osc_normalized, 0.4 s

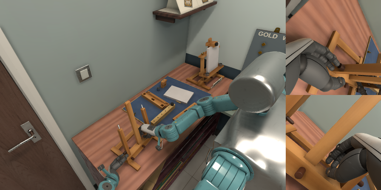R 522 125 868, 38 5 -92, 91 12 39, 5, tips 13 38 123, 24 58 125, 6 58 125. L 487 300 894, 13 -99 -3, -64 -11 76, 27, tips 15 -25 125, 24 -67 125, 6 -67 125. Base. Camera 59 535 1696, 56 -53 -64, -72 -70 -6

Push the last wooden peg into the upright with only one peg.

[0.025, 0.001, 0.036, 0.000, 0.000, 0.000, 0.30, 0.008, 0.000, 0.000, 0.000, 0.000, 0.000, 0.000, 0.000, 0.000, -0.007, 0.133, 0.009, 0.021, -0.006, -0.021, -0.02, 0.000, 0.055, 0.000, 0.000, -0.100, -0.001, 0.000, -0.057, 0.003, 0.001, -0.003, -0.003]
